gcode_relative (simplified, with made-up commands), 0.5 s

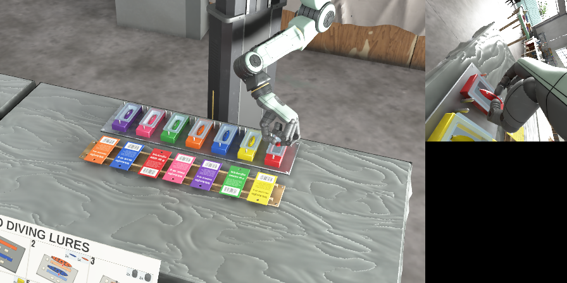R 268 -164 41, 26 -30 -92, 83 56 5, 3, tips 22 39 129, 24 69 131, 8 53 77, -14 51 69. Base. Camera 1232 -1118 1113, -63 46 -62, 58 82 2

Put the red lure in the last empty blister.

G91 G1 X-1.3 Y1.0 Z-6.0 A0.0 B0.0 C0.0 S0.0
